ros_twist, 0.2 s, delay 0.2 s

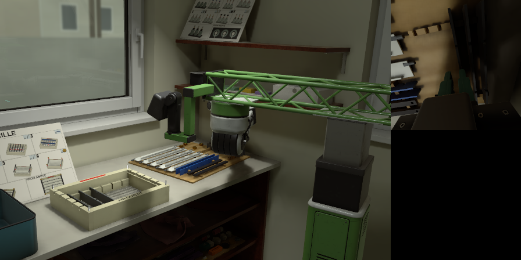R 674 -604 66, 1 1 -100, -10 -100 -1, 14. Base. Camera -322 1280 678, 51 -82 -25, -84 -54 3

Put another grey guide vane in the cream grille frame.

twist: {linear: {x: 0.000, y: 0.000, z: 0.000}, angular: {x: 0.00, y: 0.00, z: 0.00}}
gripper: {position: 0.014}
cmd_vel: {linear: {x: 0.000, y: 0.000}, angular: {z: 0.00}}
